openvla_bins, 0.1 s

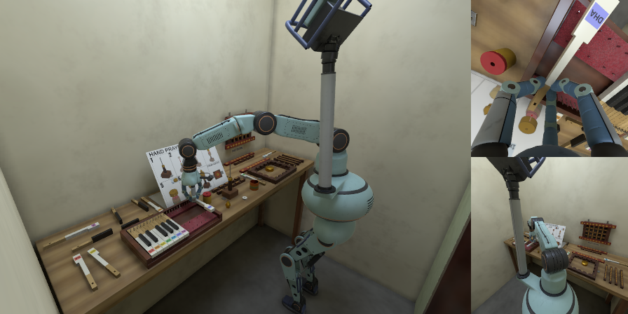R -194 195 1046, 4 92 38, -65 31 -69, 5, tips 0 -15 146, 5 7 143, -5 6 144. Base. Camera 649, 1 -93 -37

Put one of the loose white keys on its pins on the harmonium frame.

127 130 127 128 128 128 35 128 128 128 128 128 128 128 128 128 128 128 128
